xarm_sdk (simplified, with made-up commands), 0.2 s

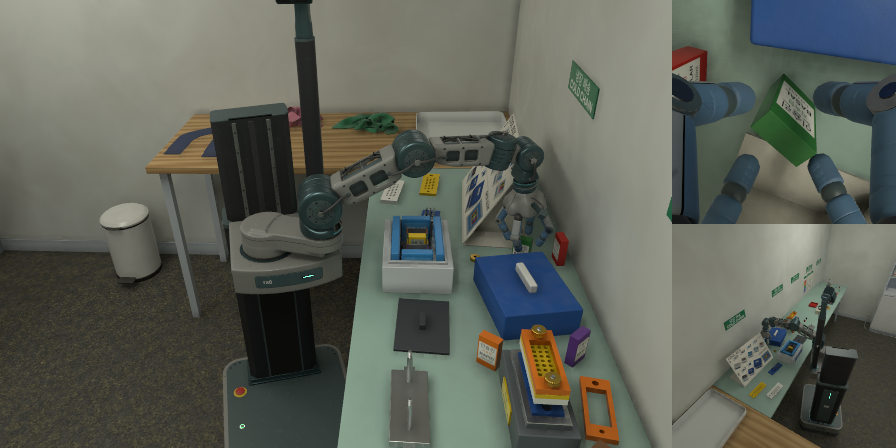R 195 698 933, -2 12 -99, -70 -71 -7, 63, tips 0 -41 158, 42 0 158, 0 41 157, -42 0 158. Base. Camera 1384 -17 1789, -85 14 -52, 19 98 -5
arm.set_servo_cartesian([194.8, 697.6, 932.6, -175.8, 5.4, -44.5])
arm.set_gripper_position(335)
arm.move_thumb(0.0, -41.2, 157.5)
arm.move_index(41.6, 0.0, 157.7)
arm.move_middle(0.0, 40.9, 157.5)
arm.move_ring(-41.7, 0.0, 157.5)
base.move(0.0, 0.0, 0.0)

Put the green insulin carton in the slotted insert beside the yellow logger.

arm.set_servo_cartesian([194.8, 697.6, 932.8, -175.8, 5.4, -44.5])
arm.set_gripper_position(304)
arm.move_thumb(0.0, -40.2, 157.5)
arm.move_index(38.6, 0.0, 157.7)
arm.move_middle(0.0, 38.9, 157.5)
arm.move_ring(-39.7, 0.0, 157.5)
